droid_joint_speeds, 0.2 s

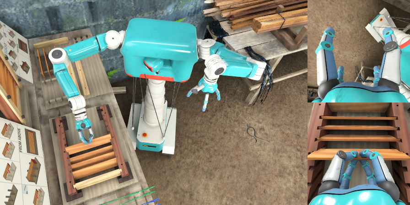R joints 55 73 -61 101 69 -35 155, 589 -320 76, 64 33 -70, -11 -86 -50, 9, tips 0 -12 123, 11 0 123, 0 10 123, -10 0 123. L joints 101 64 -56 99 -66 113 -25, 415 237 343, 0 0 -100, 0 -100 0, 126, tips 0 73 123, 73 0 123, 0 -73 123, -73 0 123. Torso joints 386. Base. Camera 1142 13 1253, -59 -1 -81, -10 99 6

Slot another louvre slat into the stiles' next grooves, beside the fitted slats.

[0.00, -0.08, -0.01, -0.10, -0.01, 0.01, -0.04, 1.00, 0.000, 0.000, 0.000, 0.000, 0.000, 0.000, 0.000, 0.000, 0.000, 0.000, 0.000, 0.000, 0.00, 0.00, 0.00, 0.00, 0.00, 0.00, 0.00, 0.00, 0.000, 0.000, 0.000, 0.000, 0.000, 0.000, 0.000, 0.000, 0.000, 0.000, 0.000, 0.000, 0.000, 0.000, 0.000, 0.00]
